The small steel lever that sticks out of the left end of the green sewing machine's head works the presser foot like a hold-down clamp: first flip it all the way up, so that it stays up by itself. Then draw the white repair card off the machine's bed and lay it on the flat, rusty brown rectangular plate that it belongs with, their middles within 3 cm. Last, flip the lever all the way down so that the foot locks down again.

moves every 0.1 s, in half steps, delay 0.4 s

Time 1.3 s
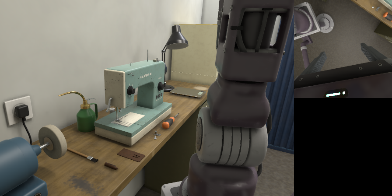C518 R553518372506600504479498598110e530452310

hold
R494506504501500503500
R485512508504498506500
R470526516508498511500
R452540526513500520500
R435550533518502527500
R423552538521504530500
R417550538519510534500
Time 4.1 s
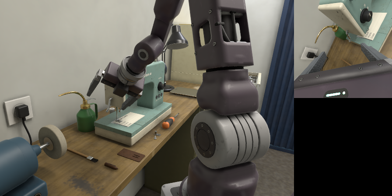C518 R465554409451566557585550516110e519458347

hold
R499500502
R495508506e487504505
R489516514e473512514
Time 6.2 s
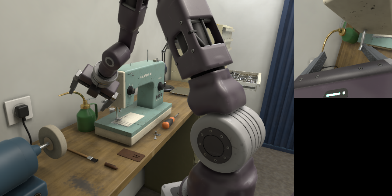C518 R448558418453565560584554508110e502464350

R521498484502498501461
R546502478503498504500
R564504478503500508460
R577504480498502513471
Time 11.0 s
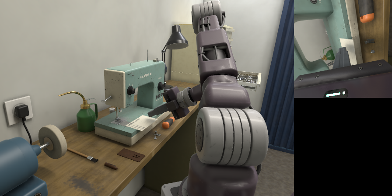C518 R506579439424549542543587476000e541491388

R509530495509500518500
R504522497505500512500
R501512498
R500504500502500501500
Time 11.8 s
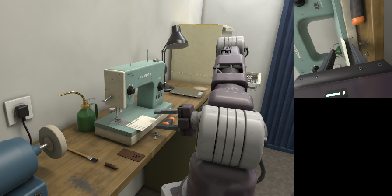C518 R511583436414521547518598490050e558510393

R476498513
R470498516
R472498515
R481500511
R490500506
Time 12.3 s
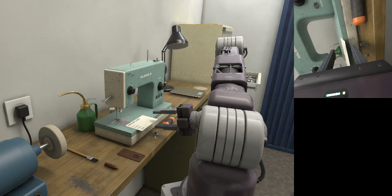C518 R509583437414521547518598490050e556510394

hold
hold
R501500498500500500460
R501500498500500500460
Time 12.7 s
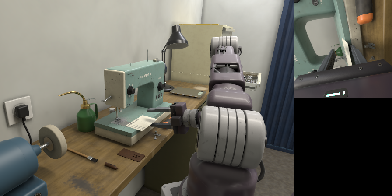C518 R504583440414521547518598490050e553510395

R500500500500500500460
hold
R500500500500500500468
hold
hold
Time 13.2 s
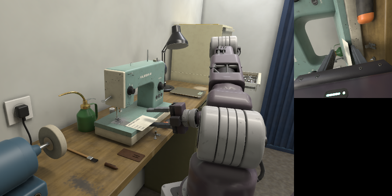C518 R504583440414521547518598490032e553510395

hold
hold
hold
R500498500
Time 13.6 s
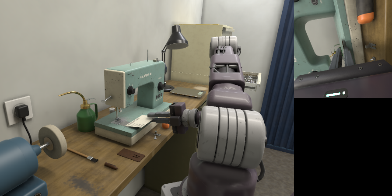C518 R504583440414521547518598490005e553510395

R504494497498500499500
R507490495497500496500
R512480488495500493500
R514474485494500490500
R513476486495500491500
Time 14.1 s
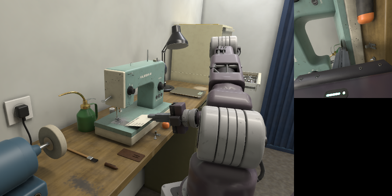C518 R504582440414521547518598490000e553509394

R507484490498500495500
R504492495499500497500
hold
R500500500
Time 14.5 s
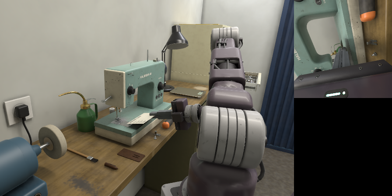C518 R507578438416527547524596487000e552501391

hold
R499500497
R500498491499500497500
R499498479495500496500
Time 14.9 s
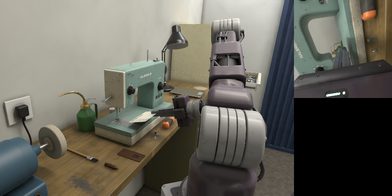C518 R507577437416529547526596486000e552499390

R498496459492500489500
R497496438489502486500
R495496420487502480500
R495500409485502480500
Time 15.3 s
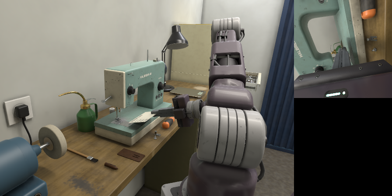C518 R507577435417531546527595485000e552497390

R487512407483504476500e461448470
R479528414483504476500
R471542432485502477500
R470548452489502481500
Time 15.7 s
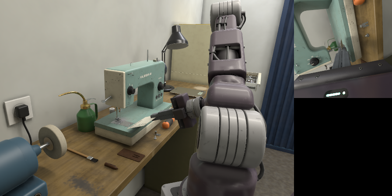C518 R507576419423545545538589476000e548486383

R475540470491502487500
R484526483493500492500
R493512492
R497504496
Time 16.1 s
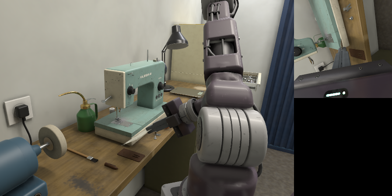C518 R501583405433561542550579466000e539482382

R500500500500500500500
hold
R500502500
R498508504
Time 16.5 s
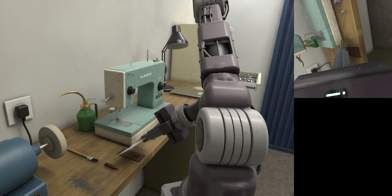C518 R499587403435564541553577464000e537484383

R495516506
R493520510
R493520510500500500540
R496514505500500500540
R497504501500500500540
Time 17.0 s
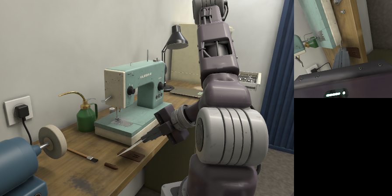C518 R499588404435564541553577464000e537484384

R500500500500500500539
hold
hold
hold
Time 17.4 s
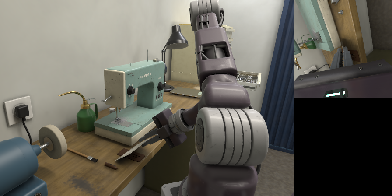C518 R498591405435564540553577464018e536488387

R503506499
R505512498
R516512490
R525504481
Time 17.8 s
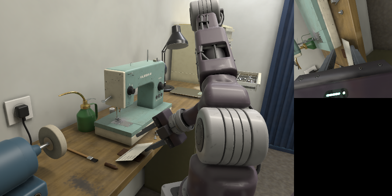C518 R498591405435564540553577464046e536488387

R527500482
R520500487
R510502494
hold
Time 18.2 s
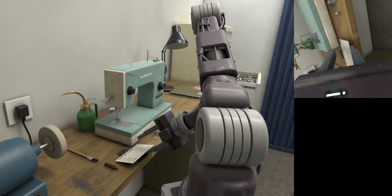C518 R501593403435564541553577464046e539491388

hold
R500500500
R500498500
R500488500
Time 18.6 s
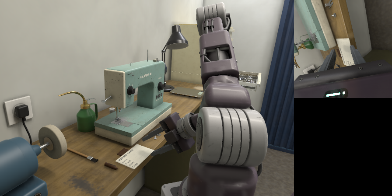C518 R503593401435564540553577464046e541491388

R497472501
R482454514502498496500
R465438527505494494500
R448428535509492491500
R435424537511490487500
R431424533511492487500
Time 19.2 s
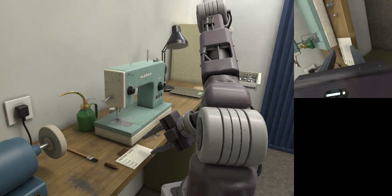C518 R503590401435564540553577464046e540488386

R426420529515494487500
R429420523517496488500
R428416520517498488500
R430418520518498486500
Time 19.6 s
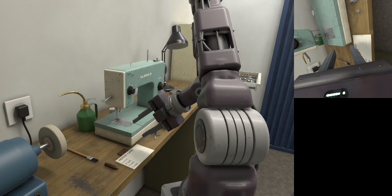C518 R491575409438567540562574472046e526468367

R428422520520500487500
R420436523524500487500
R414460527524500487500
R424494523520500487500
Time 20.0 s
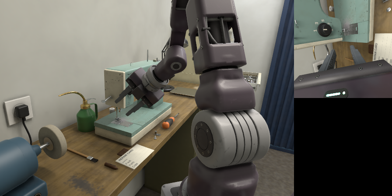C518 R478560413442568545568570480046e521461354

R444522519513500491500
R471536515
R488542510504500500500
R498544504
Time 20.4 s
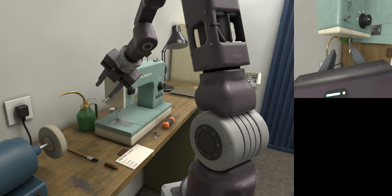C518 R460547418450566556576565492046e513459345

R502544501
R505544504
R507544508
R510536512
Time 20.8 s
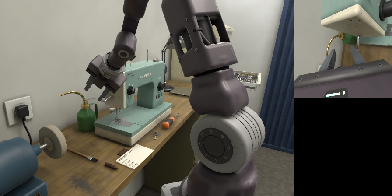C518 R454555420452564559578563495046e501463347

R511528510
R508518506
hold
hold
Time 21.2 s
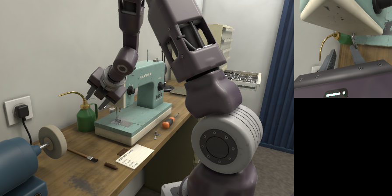C518 R454563421451564560577563496045e494468351

hold
R500494491e509492495
R498486477
R489470459
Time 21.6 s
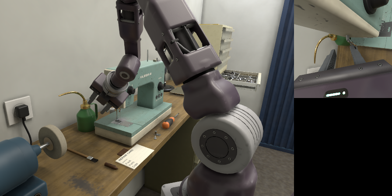C518 R455566423451564560577563495046e493470353

R480456446
R474446439
R473446442
R477460456
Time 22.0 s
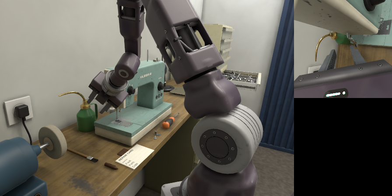C518 R454563418452564560578563495046e495467349

R485474472
R493488488
hold
hold
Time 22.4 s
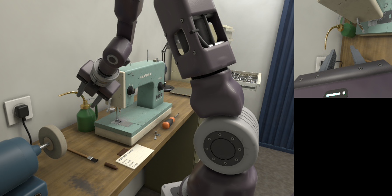C518 R450553407452564560578563495046e500461339

hold
hold
hold
hold
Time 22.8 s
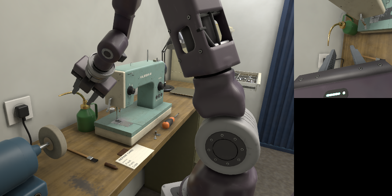C518 R448551405452564560578563495046e502459335

hold
hold
hold
hold
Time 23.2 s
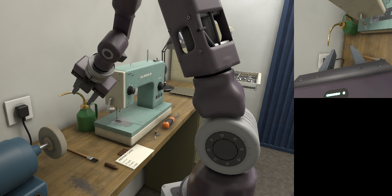C518 R448551405452564560578563495046e502459335

hold
hold
hold
hold
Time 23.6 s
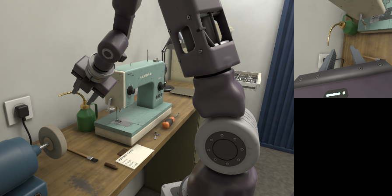C518 R448551405452564560578563495046e502459335

done
